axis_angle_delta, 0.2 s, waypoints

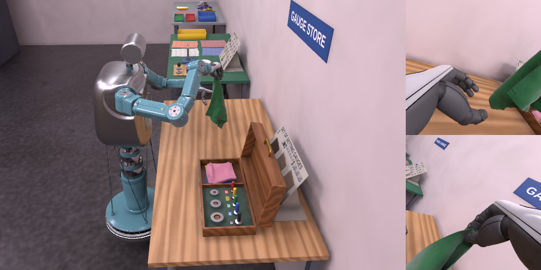R 554 -43 416, 37 34 -87, 64 58 50, 0, tips 16 43 125, 23 52 126, 5 48 125. L 519 116 177, 8 -91 -41, -100 -9 1, 40, tips 15 -20 124, 24 -74 126, 6 -74 125. Base. Camera 368 -1783 1143, 5 84 -53, 100 -5 0

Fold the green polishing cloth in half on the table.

right position: 0.1 0.5 0.0; rotation: -0.01 -0.01 1.00 7.0; thumb: 0.1 2.3 -1.0; index: -0.2 -1.2 -0.5; middle: 0.0 -1.1 -0.6
left position: -0.2 -0.1 0.2; rotation: -0.92 -0.04 -0.40 2.5; gripper: 4.0; thumb: 0.0 0.0 0.0; index: 0.0 0.0 0.0; middle: 0.0 0.0 0.0
base: 0.0 0.0 0.0
